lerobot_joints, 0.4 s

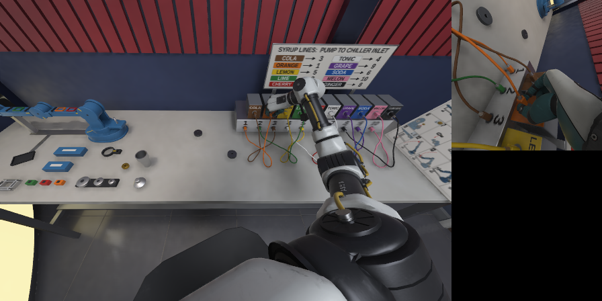R joints 34 51 79 73 -78 -78, 552 -517 137, 42 -24 -88, 48 88 -1, 2, tips 19 35 124, 16 58 125, 6 45 63, -10 43 56, -22 42 51. Torso joints 353. Base. Head -25 48. Camera 77 -38 600, 58 -28 -76, -42 -91 1
{"j1.pos": 33.9, "j2.pos": 51.5, "j3.pos": 78.9, "j4.pos": 73.4, "j5.pos": -77.7, "j6.pos": -77.6, "grip.pos": 2, "thumb_x.pos": 19.2, "thumb_y.pos": 34.7, "thumb_z.pos": 123.5, "index_x.pos": 15.9, "index_y.pos": 58.0, "index_z.pos": 125.1, "middle_x.pos": 6.3, "middle_y.pos": 45.1, "middle_z.pos": 62.7, "ring_x.pos": -10.0, "ring_y.pos": 43.0, "ring_z.pos": 55.9, "little_x.pos": -21.9, "little_y.pos": 41.7, "little_z.pos": 51.2, "t1.pos": 352.7, "forward.pos": 0.0, "left.pos": 0.0, "turn_left.pos": 0.0, "pan.pos": -25.0, "tilt.pos": 48.0}

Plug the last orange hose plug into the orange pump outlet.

{"j1.pos": 32.2, "j2.pos": 52.7, "j3.pos": 80.5, "j4.pos": 74.5, "j5.pos": -76.5, "j6.pos": -76.8, "grip.pos": 0, "thumb_x.pos": 18.2, "thumb_y.pos": 64.7, "thumb_z.pos": 110.5, "index_x.pos": 23.0, "index_y.pos": 24.8, "index_z.pos": 106.4, "middle_x.pos": 6.3, "middle_y.pos": 45.2, "middle_z.pos": 62.7, "ring_x.pos": -10.1, "ring_y.pos": 43.3, "ring_z.pos": 55.6, "little_x.pos": -21.5, "little_y.pos": 41.7, "little_z.pos": 51.3, "t1.pos": 352.7, "forward.pos": 0.1, "left.pos": -0.1, "turn_left.pos": 0.0, "pan.pos": -25.0, "tilt.pos": 48.0}
